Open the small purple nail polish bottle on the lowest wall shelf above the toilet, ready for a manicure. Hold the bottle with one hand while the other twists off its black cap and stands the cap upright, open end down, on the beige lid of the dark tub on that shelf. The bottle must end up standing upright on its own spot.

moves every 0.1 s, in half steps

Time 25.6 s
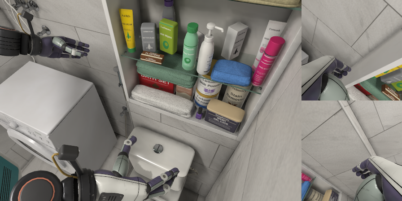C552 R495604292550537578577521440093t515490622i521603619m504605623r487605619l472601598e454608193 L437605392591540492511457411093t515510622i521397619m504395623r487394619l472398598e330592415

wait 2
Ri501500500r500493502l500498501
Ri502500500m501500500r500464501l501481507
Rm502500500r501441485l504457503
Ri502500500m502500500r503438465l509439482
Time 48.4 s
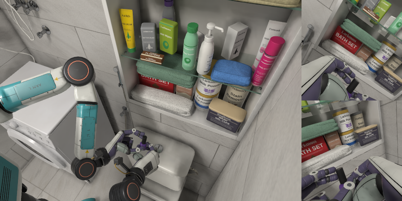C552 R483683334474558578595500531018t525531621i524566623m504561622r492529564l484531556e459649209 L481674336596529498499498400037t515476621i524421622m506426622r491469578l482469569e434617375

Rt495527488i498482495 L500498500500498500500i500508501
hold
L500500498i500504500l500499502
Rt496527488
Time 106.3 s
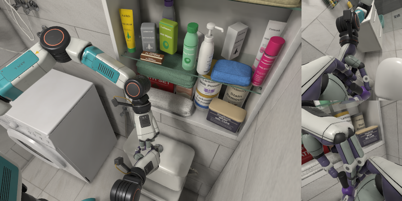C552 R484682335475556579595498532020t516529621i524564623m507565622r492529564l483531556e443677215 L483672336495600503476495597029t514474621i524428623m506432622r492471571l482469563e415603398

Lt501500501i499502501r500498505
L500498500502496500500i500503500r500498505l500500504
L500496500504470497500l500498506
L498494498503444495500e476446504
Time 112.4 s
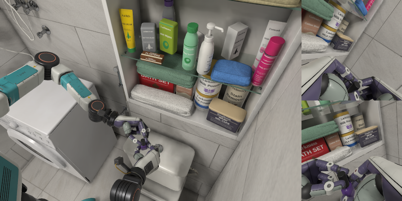C552 R484682335475556579595498531024t517527622i523566623m507566623r492529565l483531557e443677215 L482674337542533416411498454010t515463621i523438623m506438621r492471565l483469557e380642418

Rt500499500i500502500m500502500
Rt500495500i500509500m500505500r500500502l500500502
Rt499496501i501510500m500506500r500500505l499500506
Rt499498500i500504499m500505500r499502509l499501510
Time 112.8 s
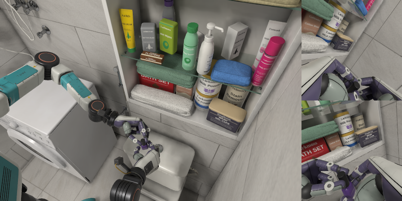C552 R483682335475556579595498531033t516524622i523573624m507571623r493528567l483530558e443677215 L482674337542533416411498454010t513463621i523439623m506437621r492472564l483469557e380642418

Rt499500500i500498499m500501500l499501507
R500500500505500503500r499502506 Lt505481492m500508497
R500502498511500506500m500498500l500501502
R497502496515502506500r500501503l500501505
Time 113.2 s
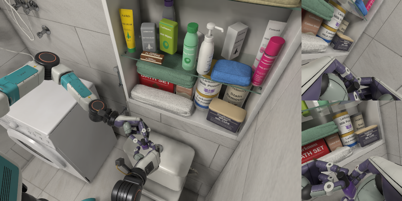C552 R484682335473553581595500531033t516524622i523572623m507572623r492531575l482531566e442678214 L482674337542533416411498455010t513463621i523439623m507437621r492472564l483469557e380642418

R497502496519502507500r500501503l500501505 L498498498
R498504500520502509500
R500504502520502509500
R498504500520500509500
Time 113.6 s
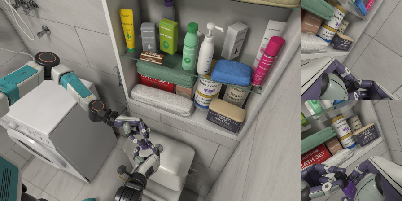C552 R483683335472539588595501530033t515524622i523572623m507571623r492532578l482532570e438681212 L482674337542533416411498454010t514463621i523439623m507437621r492472564l483469557e380642418

R498502498517500508500
R498502498511500504500
Rm499500500
hold
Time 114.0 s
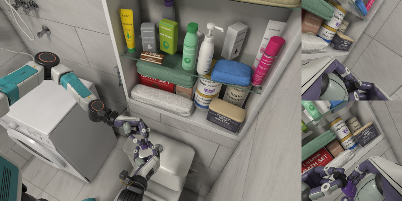C552 R483683335470530591595502530033t515524622i523572623m507571623r492532578l482532570e437681212 L482674337542533416411498454010t514463621i523438623m507437621r492472564l483469557e380642418

Ri500502500
Rt500504500i500499500
Ri500498500
Rt500504500
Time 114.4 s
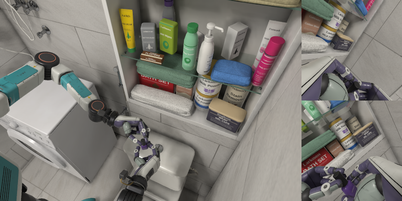C552 R483683335470530591595502530029t516527622i523571623m506572623r492532578l482532570e437681212 L482674337542533416411498454010t514463621i523438623m507437621r492472564l483469557e380642418

Rt499504500i500498500 Lt505481492m499508497
Rt499504500i500498500
Ri500498500m501500500
Rt500504500i500498500
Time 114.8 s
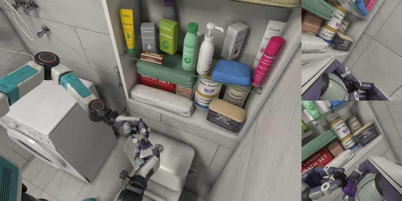C552 R483683335470530591595502530025t515530622i523569623m506572623r492532578l482532570e437681212 L482674337542533416411498454010t515463621i523438623m506438621r492472564l483469557e380642418

Rt501500500i500502500m500499500
Rt501509497i500497499m500495498r500499498l501500499
Rt502517493i499492498m499490497r500499496l501499496
Rt502522491i499489498m500488496
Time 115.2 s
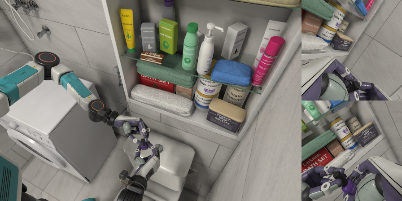C552 R483683335470530591595502530022t515533621i523569622m506570622r492531576l482532568e437681212 L482674337542533416411498454010t515463621i523438623m506438621r492472564l483469557e380642418

Rr500499496l501499496
Rr500499496l502500496
R500498498i499490498m499489496r500499496
Rr500499496l501500496
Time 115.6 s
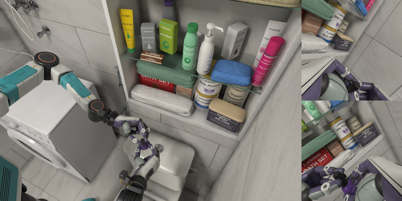C552 R483683335470530591595502531021t515533621i524568622m506570622r492530572l484531563e437681212 L482674337543533416411498454010t515463621i523438623m506438621r492472564l483469557e379642418

R500500500r500499496l500499496
R502500500
Rr500499496l500500497 Lt504482492
Rr500499496
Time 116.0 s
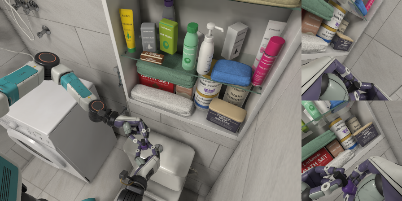C552 R483683335471530591595502530021t515533621i524568622m506570622r492529568l483531559e437681212 L482674337542533416411498455010t515463621i523438623m506438621r492472564l483469557e380642417

R500498500
Rr500500496l500500499
R500500502
hold
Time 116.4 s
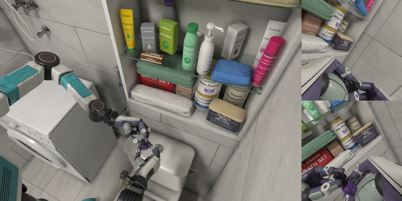C552 R483683335470530591595502530021t515533621i524568622m506570622r492528565l483531557e437681212 L482674337542533416411498454010t515463621i523438623m506438621r492472564l483469557e380642418

hold
hold
Rt504527487i498487497m500486495r500501498 L498498498500498500500t505476489i498517495m499511495
Rt504528487i498486497m500485495 L496498499500486500500t505475488i497518494m499512494e493524495
Rt504529486m499484495 L495500497498472500500t505474488i497519494m499513494
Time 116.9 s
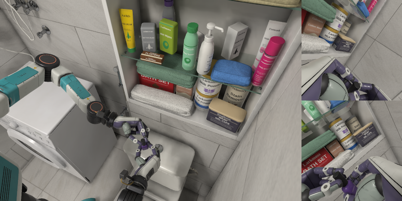C552 R483683335470530591595502530021t514533621i523568623m507570622r492529564l483531557e437681212 L482674337548533419415498448009t514463621i524439623m505438621r492472564l483469557e379644417

Ri498485496 L493500495498464500500t505473487e499554482
L495498493500462500500e505560477
L495498495500462500500e512562470
Rt507528486m499482493 L495498497498466498500e513560466
